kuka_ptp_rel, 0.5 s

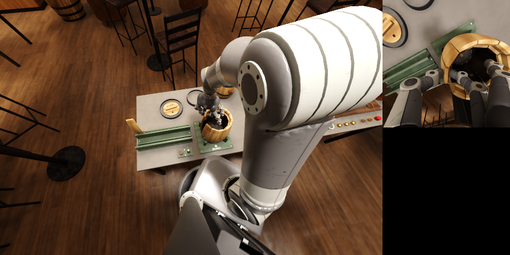R joints -64 19 -24 123 -1 47 102, 382 294 262, 0 -1 -100, 15 -99 1, 9, tips 0 -17 175, 30 95 176, 0 15 178, -30 95 177. Torso joints 831. Base. Camera -6 186 918, 37 20 -91, 47 -88 0

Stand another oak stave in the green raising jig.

PTP_REL {A1 0.39, A2 0.96, A3 0.34, A4 0.10, A5 0.95, A6 -1.13, A7 -0.24}
GRIP(13.8)
SET_thumb({thumb_x 0.0, thumb_y -16.8, thumb_z 6.0})
SET_middle({middle_x 0.0, middle_y 25.0, middle_z 10.1})
